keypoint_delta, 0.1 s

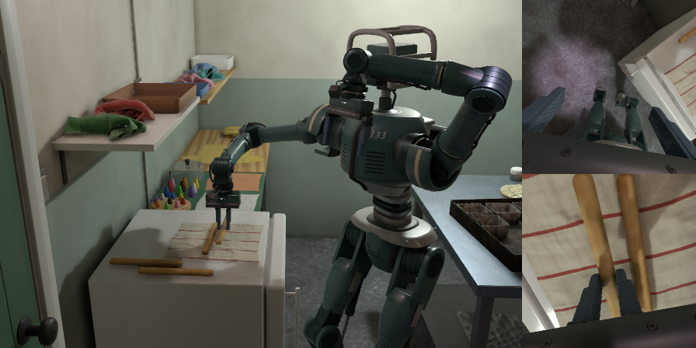R -127 716 1584, -1 100 -1, -100 0 9, 20. L 208 340 1241, -14 99 -10, -59 0 81, 110. Base. Camera 773, 0 32 95, 100 0 0

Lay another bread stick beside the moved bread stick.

R501505500496500500505500499 B500500500
